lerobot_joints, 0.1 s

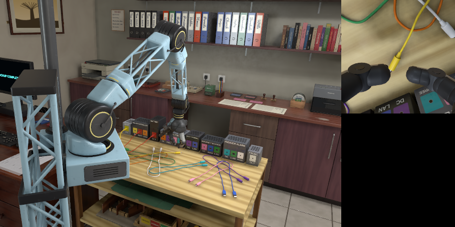R joints -28 51 17 99 -18 29 -50, 576 466 863, -1 8 -100, -23 97 9, 20, tips 0 -22 158, 30 125 157, 0 21 160, -30 124 157. Torso joints 583. Base. Camera -9 -986 1565, 33 89 -31, 94 -34 4
{"j1.pos": -28.2, "j2.pos": 51.2, "j3.pos": 16.7, "j4.pos": 99.3, "j5.pos": -17.7, "j6.pos": 29.4, "j7.pos": -49.6, "grip.pos": 13, "thumb_x.pos": 0.0, "thumb_y.pos": -22.3, "thumb_z.pos": 157.6, "index_x.pos": 30.3, "index_y.pos": 124.5, "index_z.pos": 157.2, "middle_x.pos": 0.0, "middle_y.pos": 20.7, "middle_z.pos": 160.0, "ring_x.pos": -30.3, "ring_y.pos": 124.5, "ring_z.pos": 157.0, "t1.pos": 583.4, "forward.pos": 0.0, "left.pos": 0.0, "turn_left.pos": 0.0}

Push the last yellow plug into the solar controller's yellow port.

{"j1.pos": -28.7, "j2.pos": 53.0, "j3.pos": 16.4, "j4.pos": 98.5, "j5.pos": -18.4, "j6.pos": 28.6, "j7.pos": -49.9, "grip.pos": 12, "thumb_x.pos": 0.0, "thumb_y.pos": -21.3, "thumb_z.pos": 157.6, "index_x.pos": 30.3, "index_y.pos": 124.0, "index_z.pos": 157.6, "middle_x.pos": 0.0, "middle_y.pos": 19.7, "middle_z.pos": 160.0, "ring_x.pos": -30.3, "ring_y.pos": 123.8, "ring_z.pos": 157.1, "t1.pos": 583.3, "forward.pos": 0.0, "left.pos": 0.0, "turn_left.pos": 0.0}
